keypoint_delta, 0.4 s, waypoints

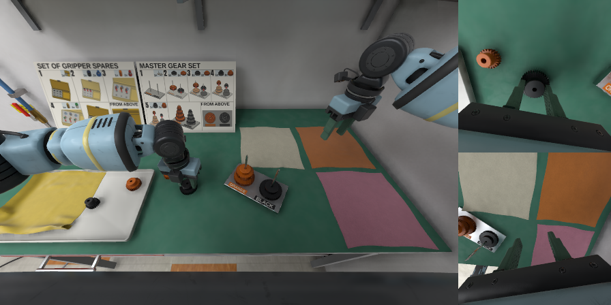R 319 311 353, 0 100 0, 94 0 34, 53. L -143 464 267, 0 100 -1, 98 -1 -18, 38. Base. Head 0 49. Camera 1313, 0 75 66, 100 0 0

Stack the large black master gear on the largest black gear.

R500500500 L500488500463500507537500493 B500500500 E500500
